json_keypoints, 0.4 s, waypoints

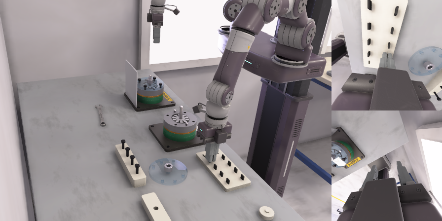R 348 -378 1053, 0 0 -100, -33 -94 0, 56. L 450 338 886, 0 1 -100, 100 -1 0, 3. Base. Camera 978 1084 1527, -38 -79 -47, -91 41 6
{"right": {"points": [348.2, -378.0, 1173.3, 360.9, -342.4, 1053.2, 335.6, -414.1, 1053.4]}, "left": {"points": [449.9, 337.0, 1005.9, 461.8, 337.7, 885.9, 439.0, 337.9, 885.8]}, "base": [0.0, 0.0, 0.000]}

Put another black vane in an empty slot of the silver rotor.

{"right": {"points": [347.9, -378.5, 1173.6, 360.4, -342.8, 1053.5, 335.9, -414.7, 1053.7]}, "left": {"points": [455.1, 324.3, 1045.9, 465.5, 324.5, 925.9, 445.5, 324.7, 925.8]}, "base": [-0.3, -0.4, 0.000]}
